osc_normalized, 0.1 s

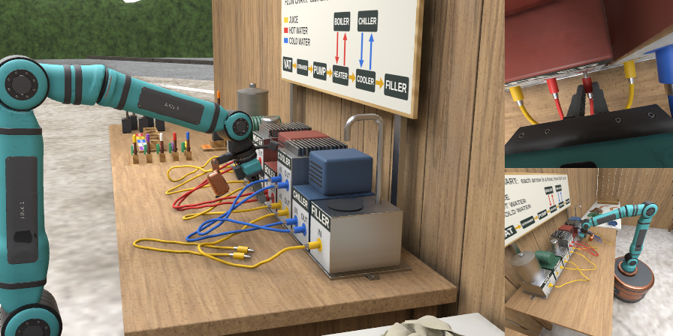R 698 59 58, 34 -3 -94, -7 -100 0, 14. Base. Camera 180 -1419 536, 31 92 -24, 95 -32 -1

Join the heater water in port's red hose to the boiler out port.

[0.028, -0.007, 0.000, 0.000, 0.000, 0.000, 0.99, 0.000, 0.000, 0.000]
